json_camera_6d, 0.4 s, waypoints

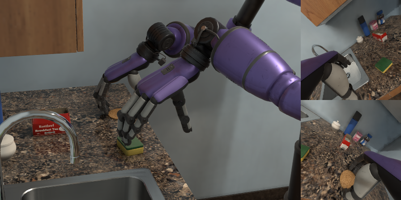R -120 38 1999, -3 92 40, -100 -2 -3, 92, tips 26 21 218, 36 141 220, 7 138 219, -22 139 213, -49 158 191. L 18 91 1534, -3 91 40, 96 -9 26, 168, tips 26 19 216, 37 -182 218, 7 -183 219, -22 -184 213, -49 -181 180. Camera 867, 3 -92 -40
{"right": {"position": [-0.120, 0.038, 1.999], "rotation": [0.019, 0.401, -0.916, -0.999, -0.021, -0.030], "gripper": 0.092, "thumb": [0.026, 0.021, 0.218], "index": [0.036, 0.141, 0.220], "middle": [0.007, 0.138, 0.219], "ring": [-0.022, 0.139, 0.213], "little": [-0.049, 0.158, 0.191]}, "left": {"position": [0.018, 0.091, 1.534], "rotation": [-0.273, -0.394, 0.877, 0.962, -0.088, 0.260], "gripper": 0.168, "thumb": [0.026, 0.019, 0.216], "index": [0.037, -0.182, 0.218], "middle": [0.007, -0.183, 0.219], "ring": [-0.022, -0.184, 0.213], "little": [-0.049, -0.181, 0.180]}}

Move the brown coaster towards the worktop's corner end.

{"right": {"position": [-0.120, 0.037, 1.999], "rotation": [0.017, 0.403, -0.915, -0.999, -0.029, -0.032], "gripper": 0.082, "thumb": [0.026, 0.023, 0.218], "index": [0.036, 0.133, 0.220], "middle": [0.007, 0.134, 0.219], "ring": [-0.022, 0.131, 0.213], "little": [-0.048, 0.158, 0.190]}, "left": {"position": [0.017, 0.091, 1.534], "rotation": [-0.273, -0.394, 0.878, 0.962, -0.087, 0.260], "gripper": 0.168, "thumb": [0.026, 0.018, 0.216], "index": [0.037, -0.182, 0.218], "middle": [0.007, -0.183, 0.219], "ring": [-0.022, -0.184, 0.213], "little": [-0.049, -0.181, 0.180]}}
